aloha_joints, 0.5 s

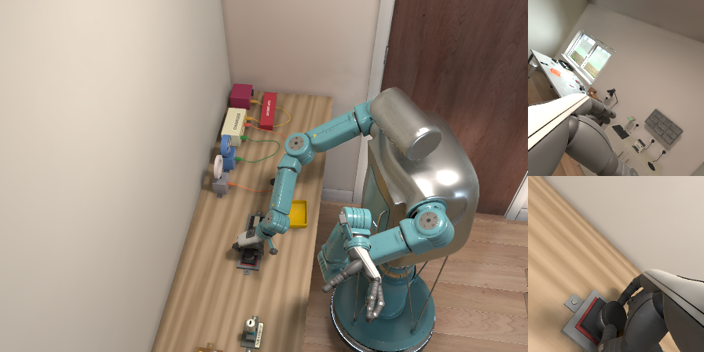R joints 78 4 -98 68 37 -76 97, 580 -17 39, 0 1 -100, 94 -34 0, 21, tips 17 22 107, 17 71 108, 6 45 63. L joints 68 -2 9 129 103 90 -109, 394 482 561, 74 66 -15, 66 -75 -4, 96, tips 15 12 123, 21 -106 124, 4 -106 125. Torso joints 317. Base. Camera 634 1013 1691, -8 -64 -77, -98 17 -4
[1.189, -0.036, 0.150, 2.255, 1.805, 1.570, -1.902, 1.00, 0.015, 0.012, 0.123, 0.021, -0.106, 0.124, 0.004, -0.106, 0.125, 1.357, 0.064, -1.710, 1.180, 0.650, -1.324, 1.700, 0.22, 0.017, 0.022, 0.107, 0.017, 0.071, 0.108, 0.006, 0.045, 0.063, 0.317, 0.000, 0.000, 0.000]

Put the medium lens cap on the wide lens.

[1.189, -0.036, 0.150, 2.255, 1.805, 1.570, -1.902, 1.00, 0.015, 0.012, 0.123, 0.021, -0.106, 0.124, 0.004, -0.106, 0.125, 1.341, 0.051, -1.717, 1.151, 0.635, -1.312, 1.699, 0.06, 0.016, 0.030, 0.104, 0.018, 0.062, 0.105, 0.007, 0.045, 0.063, 0.317, 0.000, 0.000, 0.000]
